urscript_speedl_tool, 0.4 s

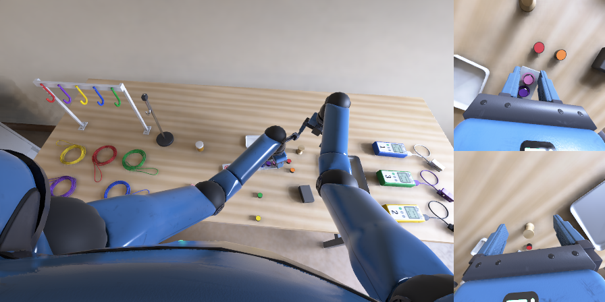R 378 721 509, -3 100 5, 80 5 -59, 94. L 227 777 420, 26 96 8, 29 0 -96, 38. Camera 803, 0 85 52, 100 0 0

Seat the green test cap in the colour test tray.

speedl(in_tool([0.000, -0.002, 0.001, -0.01, -0.01, 1.61]), a=5) # right
rq_move(0) # right
speedl(in_tool([-0.097, -0.016, -0.114, 0.13, 0.07, 0.04]), a=5) # left
rq_move(44) # left
